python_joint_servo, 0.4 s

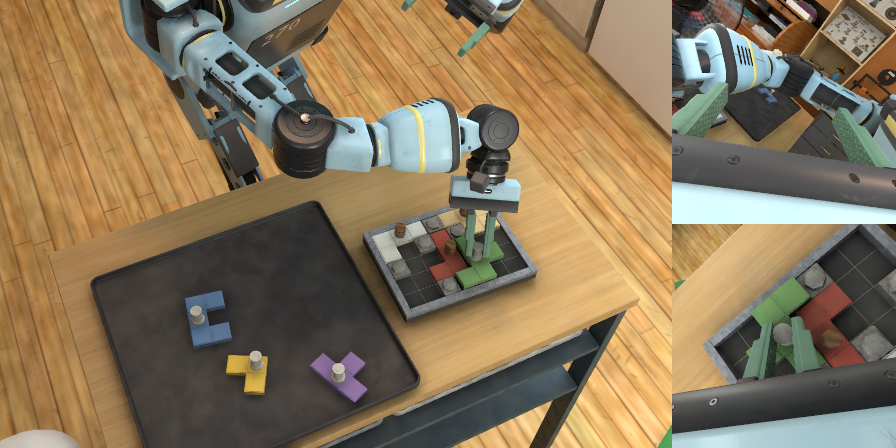R joints 111 5 -89 66 -133 100 108, 658 -94 878, 39 -46 -80, -76 -65 0, 17. L joints 67 31 -18 135 -91 58 13, 404 46 1125, 18 -98 -7, -91 -19 36, 110. Torso joints 379. Base. Camera 1064 -821 1984, -44 42 -79, 69 72 0
right.servo_j([1.935, 0.090, -1.547, 1.146, -2.317, 1.739, 1.886])
right.gripper.move(0.017)
left.servo_j([1.165, 0.544, -0.319, 2.362, -1.586, 1.011, 0.221])
left.gripper.move(0.110)
torso.move(0.379)
base.move(0.000, 0.000, 0.000)

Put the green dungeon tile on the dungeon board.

right.servo_j([1.928, 0.088, -1.549, 1.142, -2.320, 1.739, 1.895])
right.gripper.move(0.000)
